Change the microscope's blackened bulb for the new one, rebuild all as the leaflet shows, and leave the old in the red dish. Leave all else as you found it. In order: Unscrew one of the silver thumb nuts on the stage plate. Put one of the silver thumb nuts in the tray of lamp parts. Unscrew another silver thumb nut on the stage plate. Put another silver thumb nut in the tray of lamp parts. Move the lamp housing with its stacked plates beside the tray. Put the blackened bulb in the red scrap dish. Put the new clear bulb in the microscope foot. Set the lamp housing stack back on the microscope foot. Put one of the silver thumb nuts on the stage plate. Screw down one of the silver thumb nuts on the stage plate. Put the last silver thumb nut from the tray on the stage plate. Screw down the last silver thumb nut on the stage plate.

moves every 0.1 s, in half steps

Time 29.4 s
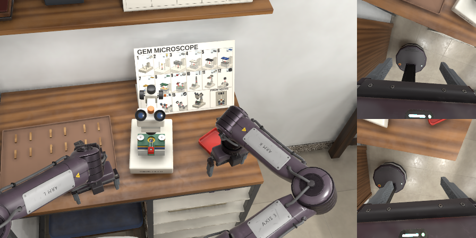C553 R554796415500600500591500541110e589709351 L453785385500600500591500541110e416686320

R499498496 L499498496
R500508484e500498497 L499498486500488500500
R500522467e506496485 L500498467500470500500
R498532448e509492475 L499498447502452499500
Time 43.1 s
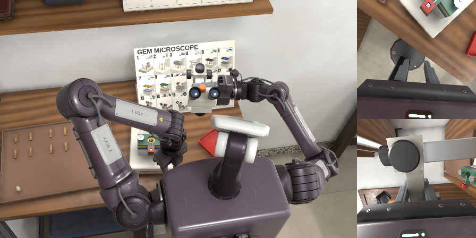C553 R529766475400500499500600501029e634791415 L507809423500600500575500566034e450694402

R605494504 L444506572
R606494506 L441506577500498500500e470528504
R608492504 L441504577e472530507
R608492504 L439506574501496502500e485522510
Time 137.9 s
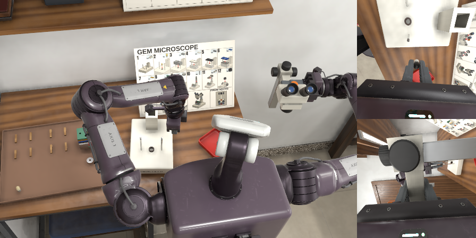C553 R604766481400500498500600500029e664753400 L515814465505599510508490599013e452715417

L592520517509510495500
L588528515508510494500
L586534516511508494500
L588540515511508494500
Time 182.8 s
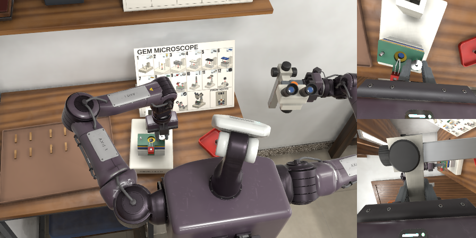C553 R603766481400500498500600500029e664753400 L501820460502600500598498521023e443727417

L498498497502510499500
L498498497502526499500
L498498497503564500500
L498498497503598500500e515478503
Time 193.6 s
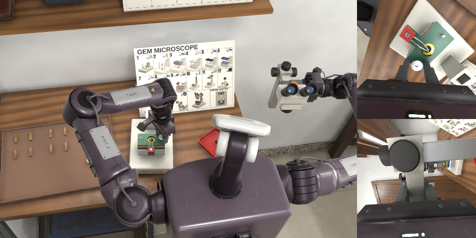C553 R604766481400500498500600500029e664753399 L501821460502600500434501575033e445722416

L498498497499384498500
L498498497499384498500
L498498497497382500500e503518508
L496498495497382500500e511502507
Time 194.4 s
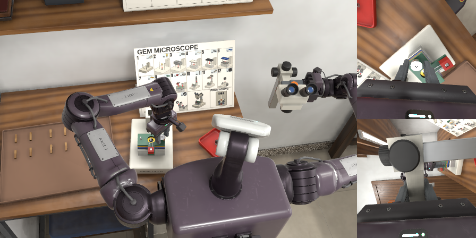C553 R604767481400500498500600500029e664753399 L501821460502600501440502420033e443727417

L496498495497382500500e509498505
L498498497497382500500e509496505
L498498497499384498500
L498496497499384498500e505502503
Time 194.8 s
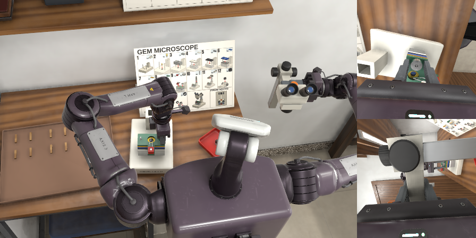C553 R604767481400500498500600500029e664753399 L501821460502600501525500403033e443727417

L498500494499382498500e508498504
L498498494499384498500e511492504
L498498494499384498500
L498498497499384498500e504510505
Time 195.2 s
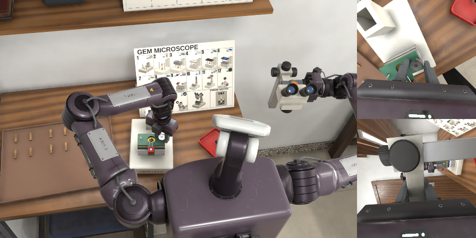C553 R604766481400500498500600500029e664753399 L501821460502600501586499449033e443726417

L496498495497382500500e511502507
L498498497497390500500
L498498497499432498500e504508505
hold
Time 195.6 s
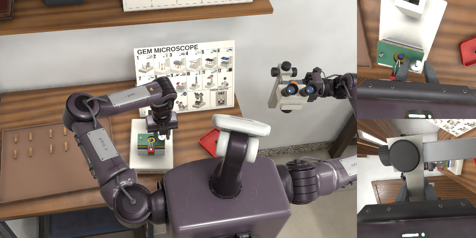C553 R604766481400500498500600500029e664753399 L501821460501600500598499521033e443727417

hold
hold
L498498494502510499467
L499498496502526499500
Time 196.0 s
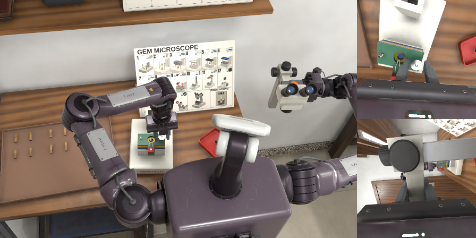C553 R604767481400500498500600500029e664753399 L501821460502600501599498515033e443727417

L498498497501564502500
L496498495501598502500e517480505
L499498496503614500500
L499498496503616500500e517474502
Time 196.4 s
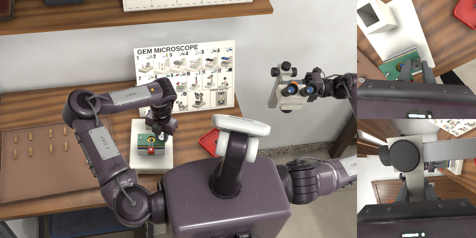C553 R603767481400500498500600500029e664753399 L501821460502600500584499445025e445723417

L499498496503616500500
L499498496503618500500e520474502
L499498496503618500500
L499498496504616502500e524472501
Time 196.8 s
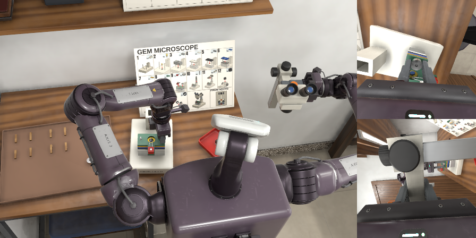C553 R603766481400500498500600500029e664753399 L500821460502600500510499400025e448717416

L499498496506616501500
L499498496504618499500
L498498494503618500500e512492503
L498498494503616500500e504504505
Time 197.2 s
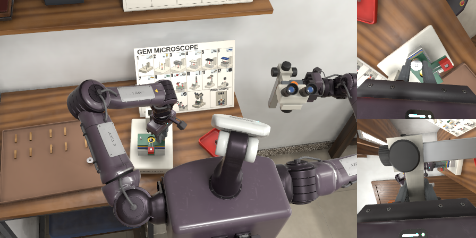C553 R604767481400500498500600500029e664753399 L500821460501600500428501430025e451713416

L499498493504616499500e500508503
L499498493504616499500e502506503
L499498493502618499500e501508504
L498498494502618499500
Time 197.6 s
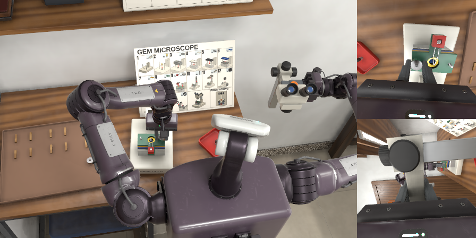C553 R603766481400500498500600500029e664753399 L501821460501600500401501512025e451713416

L498498494502616499500e504504505
L498498494502616499500e501506504
L498498494503618500500e504504505
L498498494503618500500e504506505
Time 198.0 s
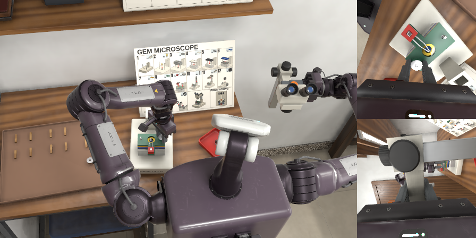C553 R604767481400500498500600500029e664753399 L501821460501600500438501579025e451713416

L498498494503616500500
L498498494503616500500e505504503
L498498494503618500500e504506505
L498498494503618500500e504504505
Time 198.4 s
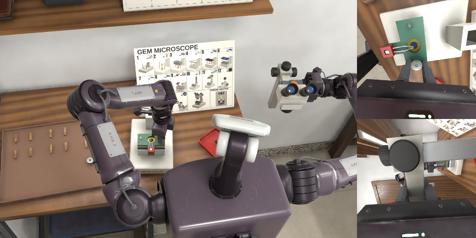C553 R604766481400500498500600500029e664753399 L501821460502600500533500594025e451713416

L498498494503616500500
L498498494503608500500
L498498494503568500500
hold
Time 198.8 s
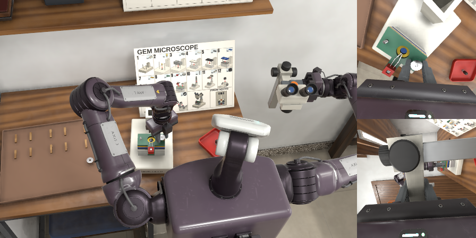C553 R604767481400500498500600500029e664753399 L501821460501600500582499557025e453710415

L498498494502504499500
hold
hold
L498498494502488499515
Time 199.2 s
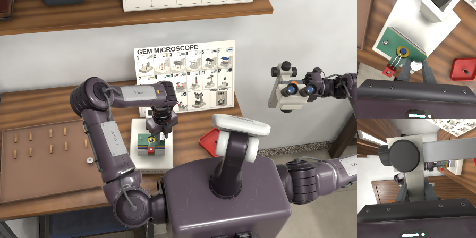C553 R604767481400500498500600500029e664753399 L501821460501600500583499556025e453709415

L498498494502472499508
L498498494500436497500
L498498494500400497500
L498498497499384498500
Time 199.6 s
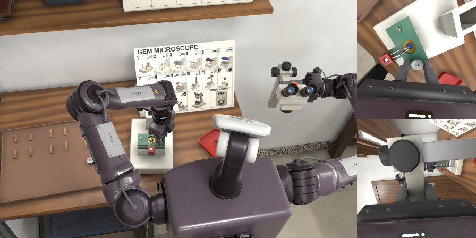C553 R604766481400500498500600500029e664753399 L501821460501600501540499592033e450713416

L496498498499382498500
L496500498499382498500
L498500497499382498500
L499498496499384498500e495526507
